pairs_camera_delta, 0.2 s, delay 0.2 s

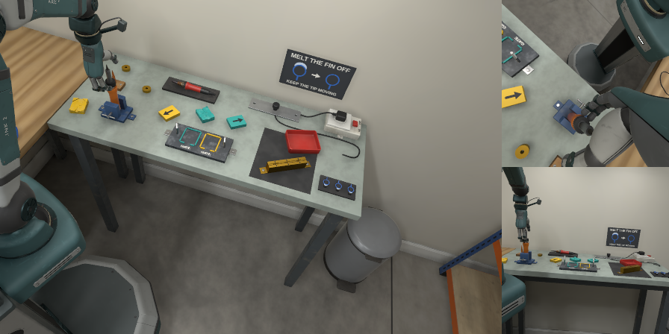R -422 -281 1025, 4 3 100, -30 95 -2, 67, tips 15 6 124, 24 88 125, 7 88 125. Base. Camera 860, 14 -60 -79

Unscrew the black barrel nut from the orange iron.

position x=+3 y=+1 z=-1 rotation rx=-2.6 ry=+10.9 rz=+14.4 grip=+1 thumb thumb_x=+0 thumb_y=+0 thumb_z=+0 index index_x=+0 index_y=+0 index_z=+0 middle middle_x=-1 middle_y=+1 middle_z=+0 | base forward=+0 left=+0 turn_left=+0.0
